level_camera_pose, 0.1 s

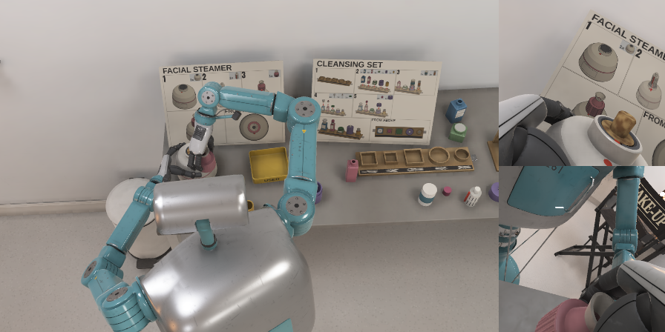R -215 1412 968, 0 100 1, -50 1 -87, 52, tips 15 12 124, 21 79 125, 4 78 125. L -276 1523 1044, 84 34 42, 45 0 -89, 96, tips 16 20 119, 22 -113 119, 5 -116 121. Base. Camera 1604, -4 83 55, 100 5 0
R446853492500600501450501413052t500500500i500500500m500500500 L431881511584534542545500411096t500500500i500500500m500500500 B500500500

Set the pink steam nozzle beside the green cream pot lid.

R451857485500600500436500423037t503530494i499481496m501491498 L431881511584534542545500410096t498467506i498516505m500519503
